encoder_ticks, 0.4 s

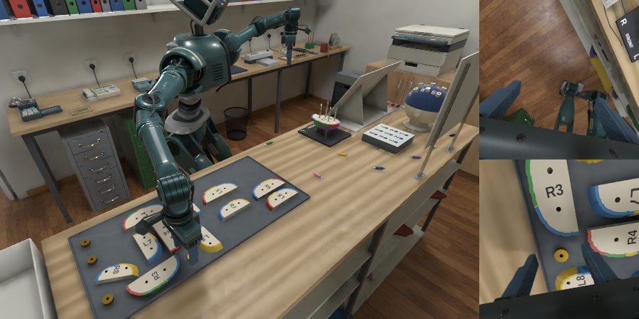R joints 76 82 -95 39 -77 77 75, 302 -756 53, 0 -1 -100, -87 49 0, 66. L joints 123 72 -99 114 -71 106 -125, 368 331 284, 0 0 -100, 19 -98 0, 110. Torso joints 368. Base. Camera 587 -1142 642, -27 79 -56, 95 31 -2
2907,2982,970,2487,1177,2920,2898,66,3442,2865,926,3346,1236,3254,627,110,368,0,0,2048

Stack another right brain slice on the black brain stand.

2909,2982,970,2490,1174,2921,2901,66,3441,2865,925,3344,1235,3254,624,110,368,-37,-54,2047
